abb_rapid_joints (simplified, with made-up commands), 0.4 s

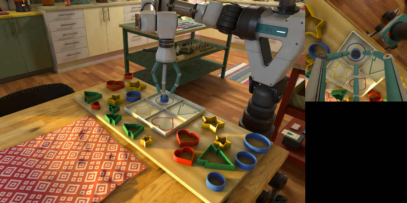R joints 125 71 -116 128 -85 83 129, 398 -249 63, 0 2 -100, -26 97 1, 49, tips 0 -31 199, 27 16 200, -27 15 199. Torso joints 216. Base. Camera 946 400 503, -52 -70 -50, -80 59 1
MoveAbsJ [124.9,70.8,-115.9,127.5,-85.0,82.7,129.5], v10, fine, tool0;
g_MoveTo 49.0;
Set_thumb [0.0,-30.7,199.4];
Set_index [27.0,15.7,199.6];
Set_middle [-26.6,15.4,199.5];
Set_torso [215.8];
Set_base [0.0,0.0,0.0];

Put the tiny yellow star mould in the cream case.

MoveAbsJ [122.8,55.5,-114.1,116.1,-81.1,79.8,127.9], v200, fine, tool0;
g_MoveTo 49.3;
Set_index [27.4,16.3,199.8];
Set_middle [-26.7,15.4,199.4];
Set_torso [216.6];
